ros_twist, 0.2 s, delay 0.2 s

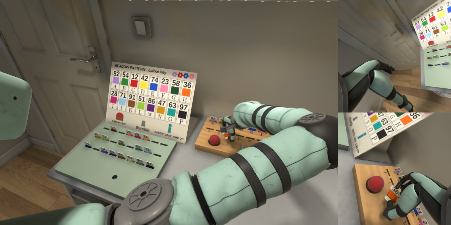R 489 -548 69, 1 0 -100, 100 -6 1, 23, tips 14 15 91, 13 63 92, 5 38 54. L 447 123 344, 0 1 -100, -98 -19 0, 81, tips 13 10 103, 18 -89 104, 3 -90 105. Base. Camera -72 -242 639, 80 -12 -59, -18 -98 -5

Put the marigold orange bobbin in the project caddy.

right_twist: {linear: {x: -0.004, y: 0.006, z: 0.010}, angular: {x: -0.09, y: -0.14, z: 0.00}}
right_gripper: {position: 0.008}
right_thumb: {thumb_x: 0.000, thumb_y: 0.000, thumb_z: 0.000}
right_index: {index_x: 0.000, index_y: 0.000, index_z: 0.000}
right_middle: {middle_x: 0.000, middle_y: 0.000, middle_z: 0.000}
left_twist: {linear: {x: 0.000, y: 0.000, z: 0.000}, angular: {x: 0.00, y: 0.00, z: 0.00}}
left_gripper: {position: 0.081}
left_thumb: {thumb_x: 0.000, thumb_y: 0.000, thumb_z: 0.000}
left_index: {index_x: 0.000, index_y: 0.000, index_z: 0.000}
left_middle: {middle_x: 0.000, middle_y: 0.000, middle_z: 0.000}
cmd_vel: {linear: {x: 0.000, y: 0.000}, angular: {z: 0.00}}
